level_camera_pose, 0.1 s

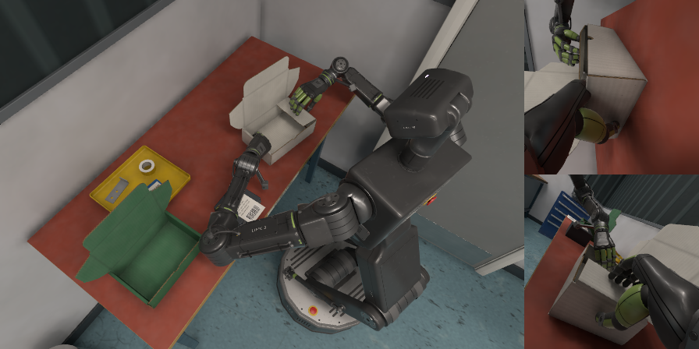R 190 1008 890, -42 83 -36, -63 -56 -54, 60, tips 15 9 124, 21 84 126, 4 84 125, -13 84 121, -28 87 109. L 4 1063 749, -32 75 58, -77 15 -62, 5, tips 13 -39 123, 20 -57 125, 4 -60 124, -13 -61 121, -28 -67 109. Base. Camera 1969, 3 86 51, 100 -3 0
R547752473458583464437444446060t500500500i500500500m500500500r500500500l500500500 L501766437468575558423515438005t500500500i500500500m500500500r500500500l500500500 B500500500

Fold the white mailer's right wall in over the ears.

R547753472461586467435449444061m500500501 L501770437466573559423514438000t504487496i500509497r500501500
